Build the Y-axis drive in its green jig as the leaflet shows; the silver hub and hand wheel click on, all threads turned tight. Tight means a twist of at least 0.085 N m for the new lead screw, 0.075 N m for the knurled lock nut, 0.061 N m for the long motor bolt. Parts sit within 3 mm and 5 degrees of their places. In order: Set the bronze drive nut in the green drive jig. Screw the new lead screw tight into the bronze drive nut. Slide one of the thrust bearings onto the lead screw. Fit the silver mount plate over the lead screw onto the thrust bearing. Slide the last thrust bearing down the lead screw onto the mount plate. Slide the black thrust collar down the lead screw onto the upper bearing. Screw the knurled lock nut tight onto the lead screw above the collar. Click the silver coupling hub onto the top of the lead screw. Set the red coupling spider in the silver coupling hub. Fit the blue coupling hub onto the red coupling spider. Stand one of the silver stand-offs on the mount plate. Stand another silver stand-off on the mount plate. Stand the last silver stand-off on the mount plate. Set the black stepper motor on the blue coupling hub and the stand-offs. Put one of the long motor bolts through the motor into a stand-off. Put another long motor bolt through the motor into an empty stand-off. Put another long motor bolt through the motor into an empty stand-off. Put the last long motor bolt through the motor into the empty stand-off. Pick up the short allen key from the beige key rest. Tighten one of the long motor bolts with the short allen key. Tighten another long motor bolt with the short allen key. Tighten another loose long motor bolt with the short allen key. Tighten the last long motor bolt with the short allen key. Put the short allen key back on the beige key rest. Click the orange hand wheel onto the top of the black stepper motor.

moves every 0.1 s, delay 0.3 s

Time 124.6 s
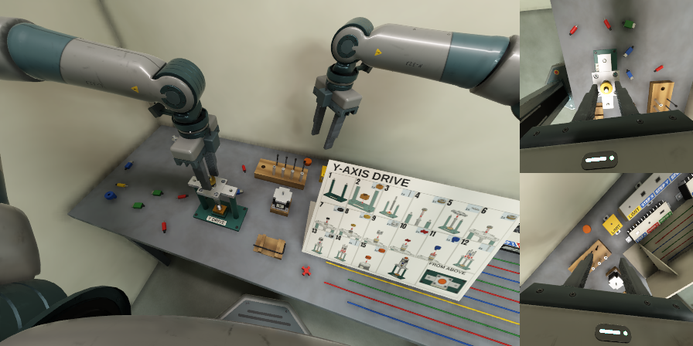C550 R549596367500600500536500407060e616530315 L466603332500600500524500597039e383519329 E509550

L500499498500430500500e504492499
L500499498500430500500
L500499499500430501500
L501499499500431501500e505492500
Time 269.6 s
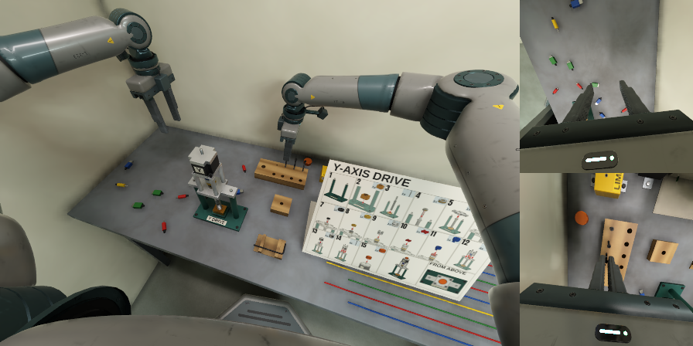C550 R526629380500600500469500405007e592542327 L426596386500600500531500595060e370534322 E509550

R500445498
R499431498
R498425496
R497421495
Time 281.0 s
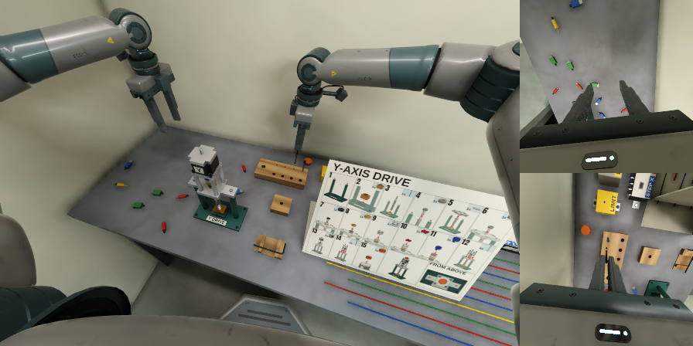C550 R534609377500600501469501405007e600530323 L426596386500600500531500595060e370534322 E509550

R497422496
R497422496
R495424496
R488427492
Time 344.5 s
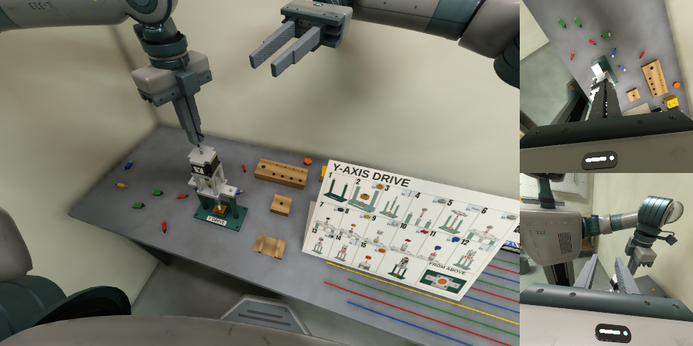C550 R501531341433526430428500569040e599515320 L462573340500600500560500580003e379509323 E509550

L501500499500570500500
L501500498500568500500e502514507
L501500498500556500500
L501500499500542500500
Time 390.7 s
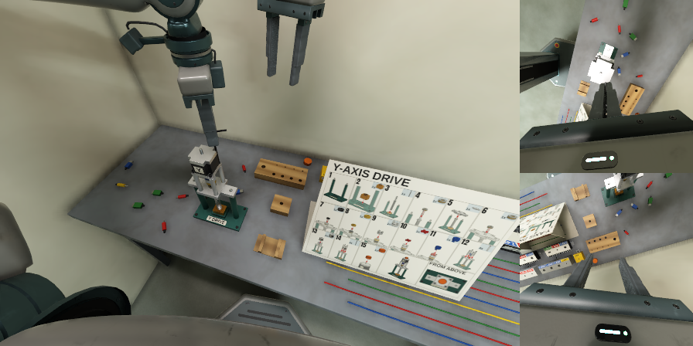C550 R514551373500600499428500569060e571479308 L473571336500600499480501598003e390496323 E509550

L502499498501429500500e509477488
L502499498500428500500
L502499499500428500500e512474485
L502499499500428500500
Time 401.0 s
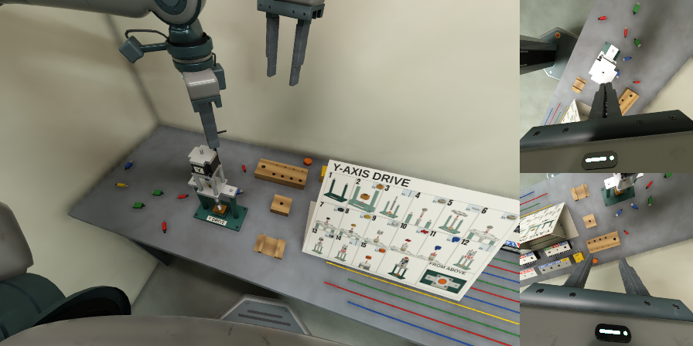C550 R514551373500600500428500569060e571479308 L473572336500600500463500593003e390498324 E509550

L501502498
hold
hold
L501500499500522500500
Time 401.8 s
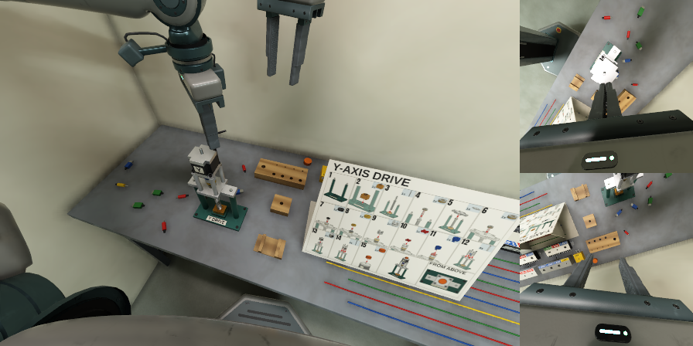C550 R514551373500600500428500569060e571479308 L473573336500600501459500591003e390497324 E509550

L501500499500568500500e500520510
L502500499500568500500
L502500499500566500500e501516508
L502500500500555500500
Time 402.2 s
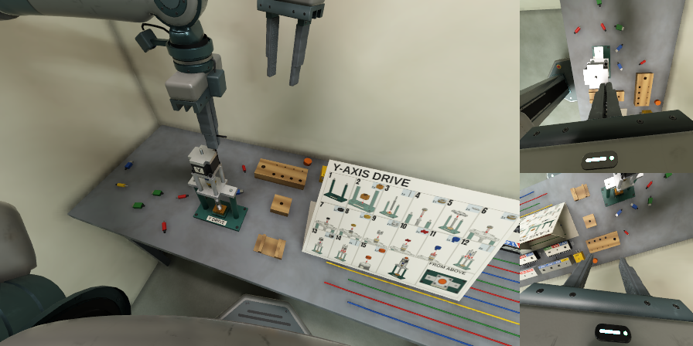C550 R514551373500600500428500569060e571479308 L473573336500600500530500595003e389504327 E509550

L502500500500541500500
L501500499500524500500
L501500499500512500500
hold
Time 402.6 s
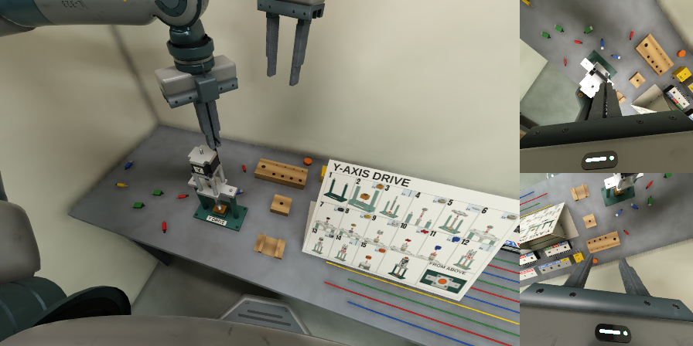C550 R514551373500600500428500569060e571479308 L474573337500600500583500555003e390509329 E509550

hold
hold
L501500499500492500500
L501500499500484500500
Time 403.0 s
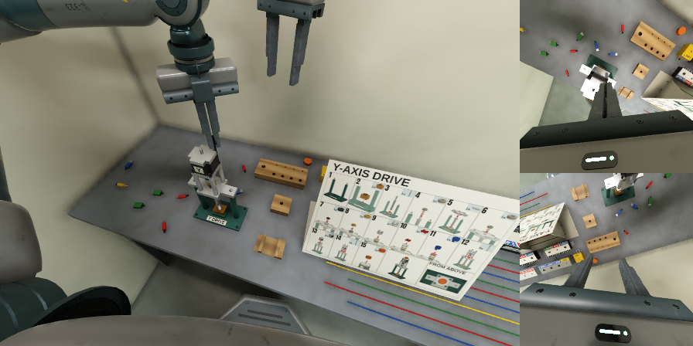C550 R514551373500600500428500569060e571479308 L474573337500600500595501531003e390510330 E509550

L501499499500485500500
hold
L501497499
L501495499
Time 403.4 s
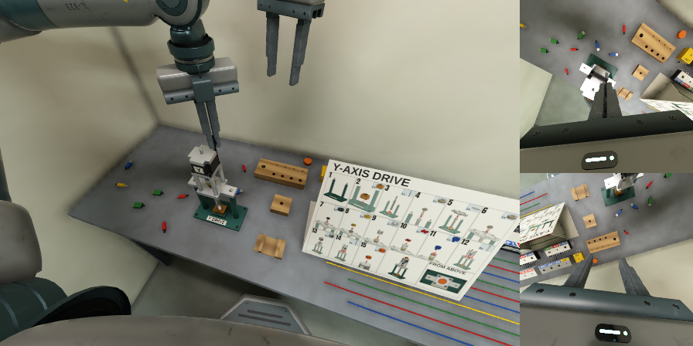C550 R514551373500600500428500569060e571479308 L474573337500600500593501538003e390510330 E509550

L501495499501499500500
hold
hold
hold
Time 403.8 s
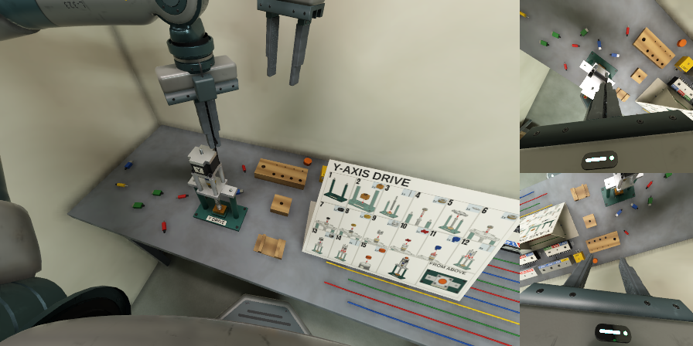C550 R514551373500600500428500569060e571479308 L474572337500600499589501545003e390509330 E509550

L501492499
L501483499e501491497
L501466499e502482493
L501452498e504477491
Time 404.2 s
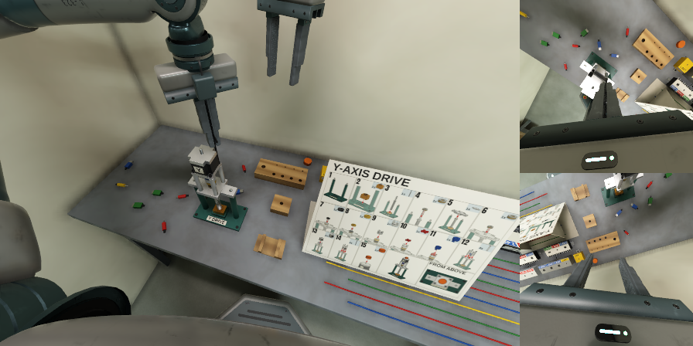C550 R514551373500600500428500569060e571479308 L474572337500600500589500545003e390509330 E509550

L501443497500497500500e505474489
L500442495500493500500e506473488
L498451488500490500500e502475487
L495465480500488500500e498480486
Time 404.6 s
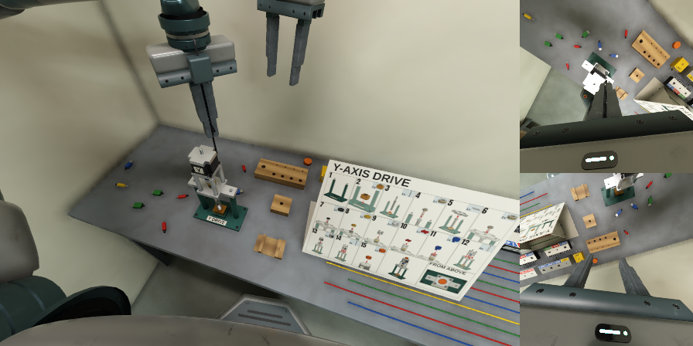C550 R514551373500600499428500569060e571479308 L474562337500600500589500545003e390504327 E509550

L492483472500488500500e492488487
L491500470500488501500e489495489
L493521477500489500500e490504495
L497539486499491500500e492513503
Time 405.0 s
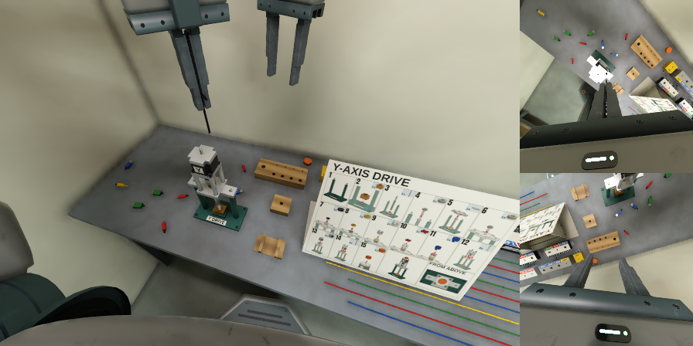C550 R514551373499600500428500569060e571479308 L473545334500600500584500554003e390495322 E509550

L500551494499494500500
L501555497
L501546498
L500532498
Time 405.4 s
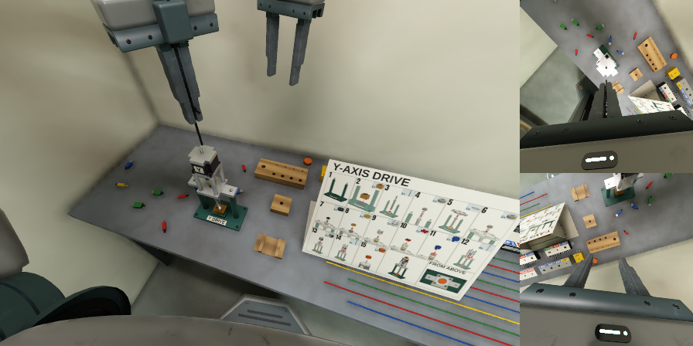C549 R514551373500600500428500569060e571479308 L470550326500600501576500565003e387495320 E509550

L501518498
L501509498
hold
hold
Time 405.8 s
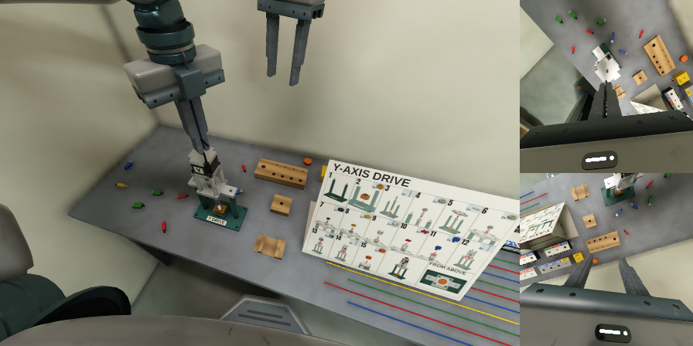C550 R514551373500600499428500569060e571479308 L470567325500600500574500567003e386502323 E509550

hold
hold
hold
L500502497
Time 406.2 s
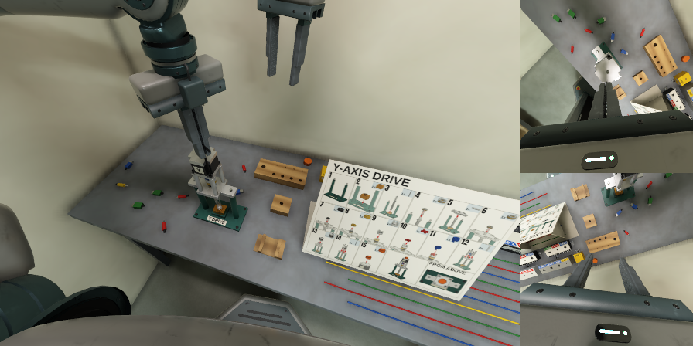C550 R514551373500600500428500569060e571479308 L470569326500600500574500567003e386504324 E509550

L500505496e499501500
hold
hold
L501501498
L501502499
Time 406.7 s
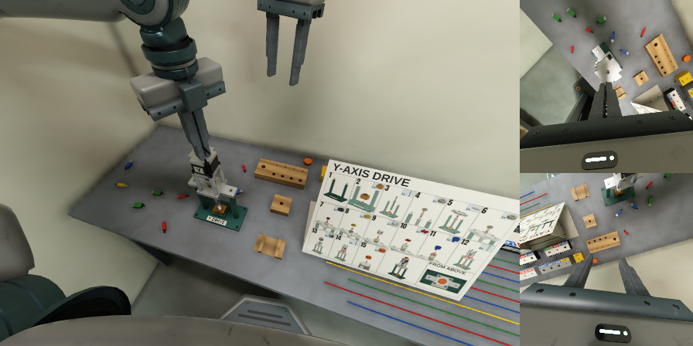C550 R514551373500600500428500569060e571479308 L470570325500600500574500567003e385504324 E509550

L501503499
L501503499
hold
hold
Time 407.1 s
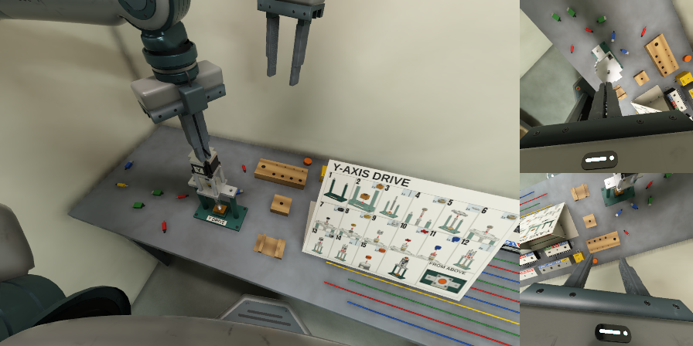C550 R514551373500600500428500569060e571479308 L470571325500600500574500567003e385504324 E509550

L500502499500507500500
L501500499500514500500
L501500499500519500500
L501500499500520500500
L501500499500520500500
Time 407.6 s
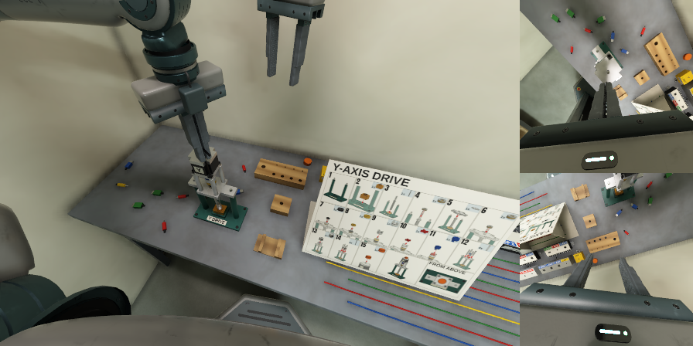C549 R514551373500600500428500569060e571479308 L470571325500600500577500564003e385504325 E509550

L501500499500520500500e501505503
L501500499500521500500
L501500499501521500500
L501500499501521500500
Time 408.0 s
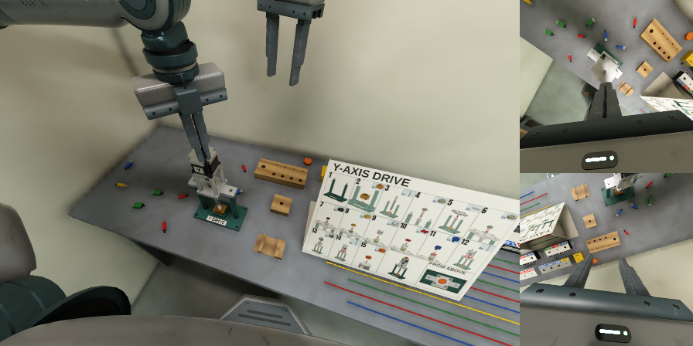C550 R514551373500600500428500569060e571479308 L470571325500600500590500544003e385507326 E509550

L501500499500520500500
L501500499500520500500
L501500498500520500500
L501500498500521500500e502505503
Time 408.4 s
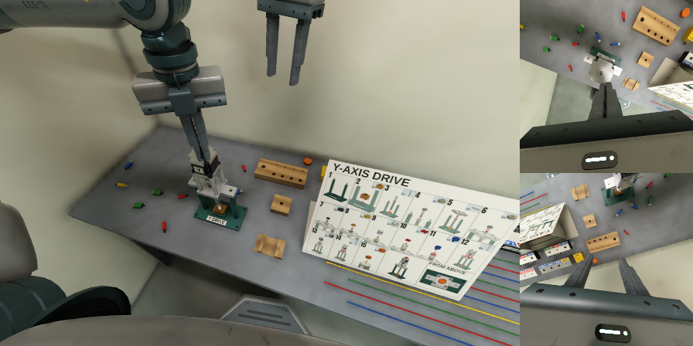C549 R514551373500600500428500569060e571479308 L470571325500600500598500521003e385508327 E509550

L501500498500521500500
L501500498500520501500
L501500498500520501500
L501500498500520500500
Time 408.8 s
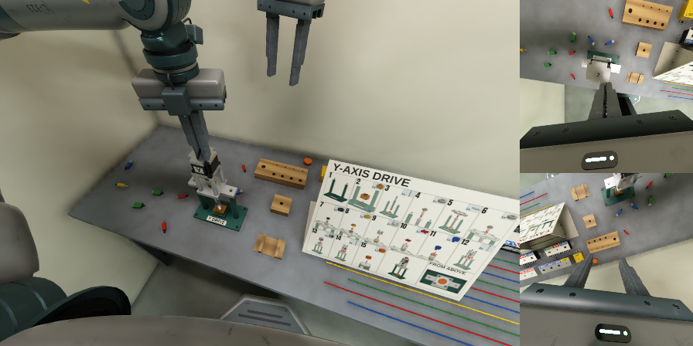C550 R514551373500600500428500569060e571479308 L470571325500600500600500500003e386510328 E509550

L501500499500519500500
L501501499500511500500
L501503499500502500500
hold
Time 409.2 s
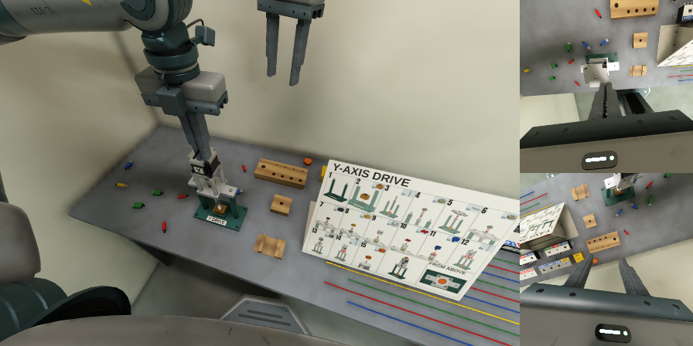C550 R514551373500600500428500569060e571479308 L470571325500600500597500476003e386512329 E509550

hold
L501503499500499500500
hold
hold
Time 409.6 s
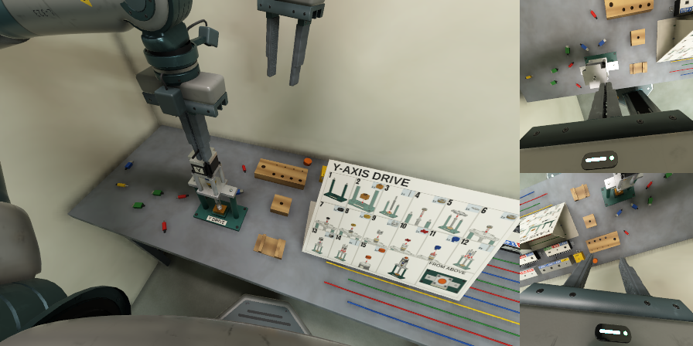C549 R514551373500600500428500569060e571479308 L470572325500600500595500468003e386513329 E509550

L501501499
L501499499
L501498499
hold
L501499498e500498499
L501500498
L501502498
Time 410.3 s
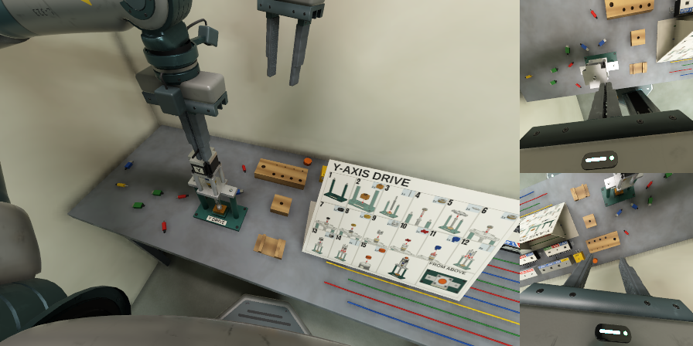C550 R514551373500600499428500569060e571479308 L470571325500600500595500468003e386513329 E509550

L501503499
hold
hold
L501502499500506500500
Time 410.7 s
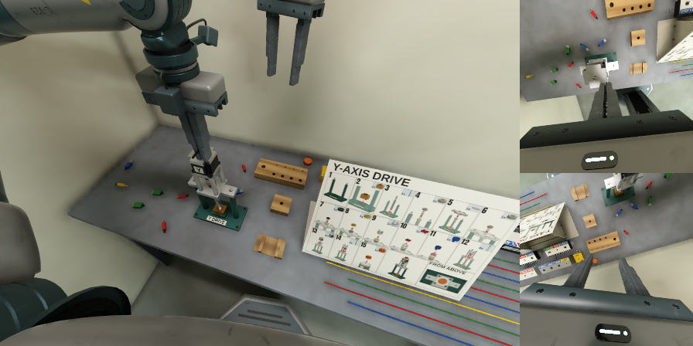C549 R514551373500600500428500569060e571479308 L470571325500600500595500468003e386512329 E509550

L501500499500513500500
L501500499500518500500
L501500498500520500500
L501500498500521500500
L501500498500521500500e502505503
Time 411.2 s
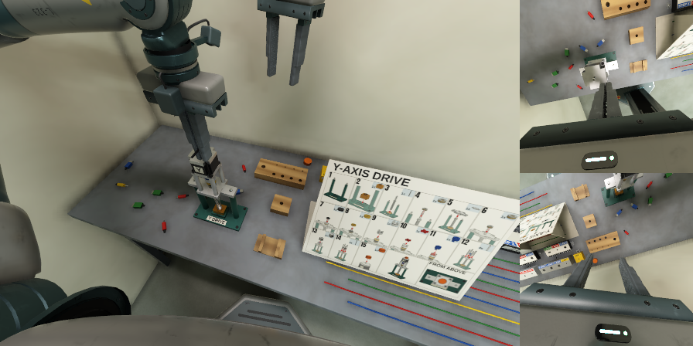C549 R514551373500600500428500569060e571479308 L470571325500600500592500460003e386513329 E509550

L501500498500521500500
L501500498500520501500
L501500498500520501500
L501500499500520500500
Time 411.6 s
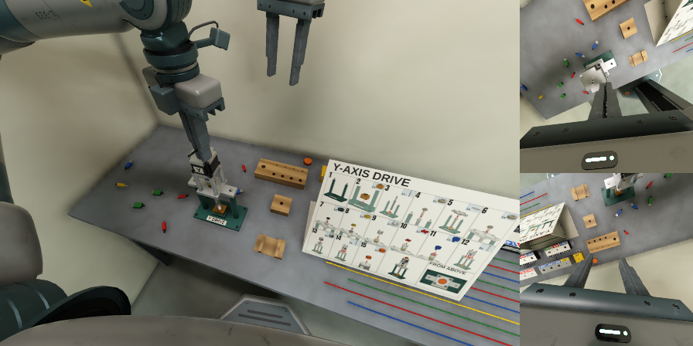C550 R514551373500600500428500569060e571479308 L470571325500600500581500441003e387515330 E509550

L501500499500520500500
L501500498500520500500e501507503
L501500498500520500500
L501500498500521500500
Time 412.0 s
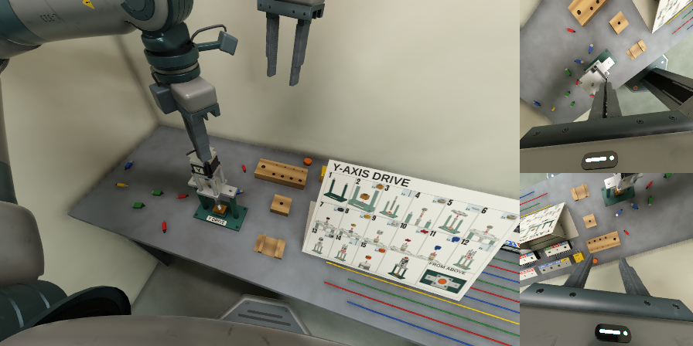C550 R514551373500600500428500569060e571479308 L470572325500600500565500424003e387516331 E509550

L501500498500521500500
L501500498500520500500e502506503
L501500498500520500500
L501500499500519500500
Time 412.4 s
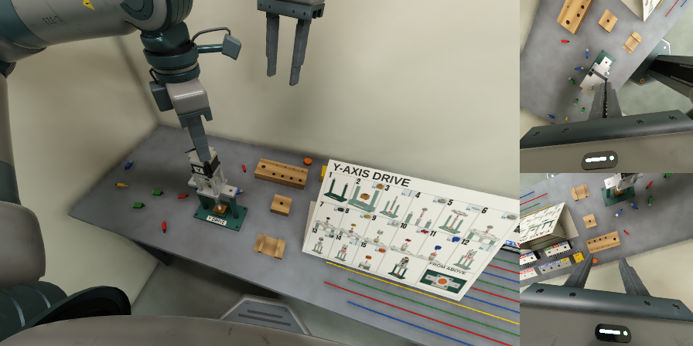C550 R514551373500600500428500569060e571479308 L470571325500600500541500409003e387518332 E509550

L501501499500511500500
L501503499500502500500
L501503498500497500500
hold
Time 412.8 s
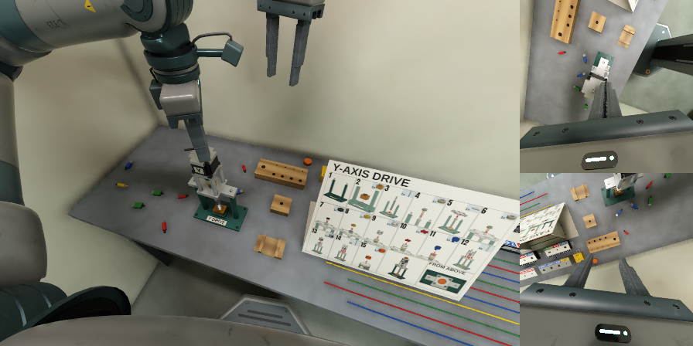C550 R514551373500600500428500569060e571479308 L470572325500600500519500402003e388520333 E509550

L501503499
hold
hold
L501501499
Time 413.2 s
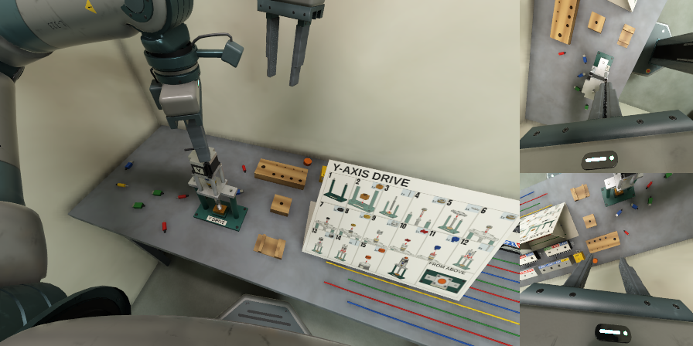C549 R514551373500600500428500569060e571479308 L470572325500600500520500402003e388521333 E509550

L501499499
L501498499
hold
L501499499
L501500499
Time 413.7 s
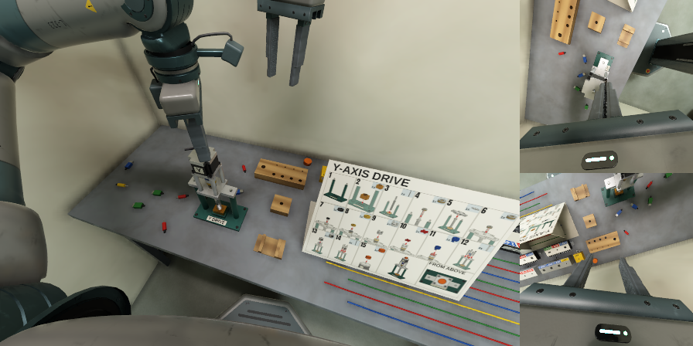C550 R514551373500600500428500569060e571479308 L470572325500600500520500402003e388521333 E509550

L501502499
L501503499
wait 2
L501501499
L501499499
L501498498
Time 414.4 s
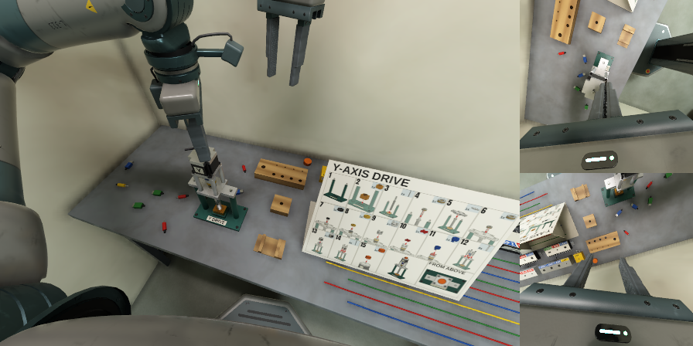C549 R514551373500600500428500569060e571479308 L470572325500600500521500402003e388521333 E509550

L501498497
L501499497
L502500497e501499500
L502502498
L501503499
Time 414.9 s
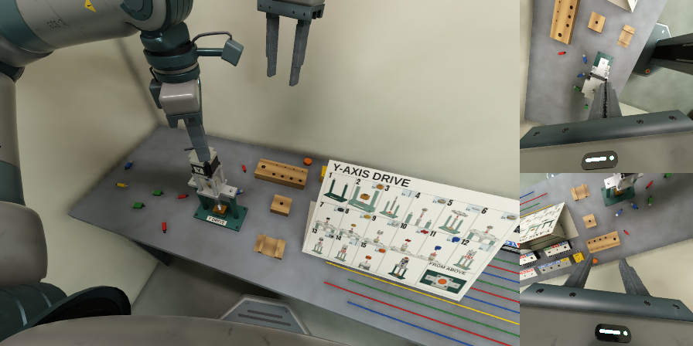C550 R514551373500600499428500569060e571479308 L470571325500600500521500402003e388521333 E509550

hold
hold
L501494499
L501484499
